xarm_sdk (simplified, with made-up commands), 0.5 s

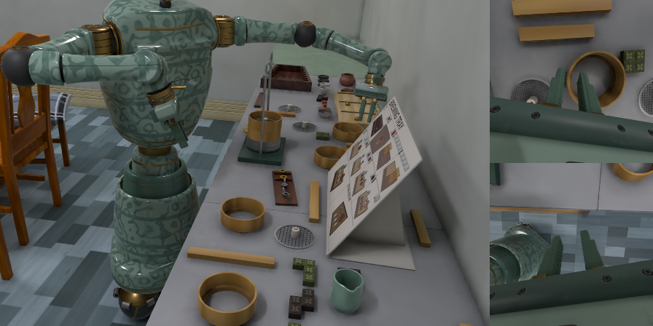R 482 -194 150, 22 31 -92, 82 -58 -1, 28. L 570 526 86, 15 -37 -92, -92 -38 0, 20. Base. Camera 1382 -804 618, -66 61 -44, 66 75 4
right.set_servo_cartesian([481.8, -194.2, 149.9, -179.6, -22.4, 54.5])
right.set_gripper_position(214)
left.set_servo_cartesian([569.7, 526.1, 85.9, 179.8, -23.2, -67.6])
left.set_gripper_position(152)
base.move(0.0, 0.0, 0.0)

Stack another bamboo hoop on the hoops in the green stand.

right.set_servo_cartesian([481.8, -194.3, 149.7, -179.6, -22.4, 54.5])
left.set_servo_cartesian([570.9, 526.5, 38.5, 179.8, -23.2, -67.6])
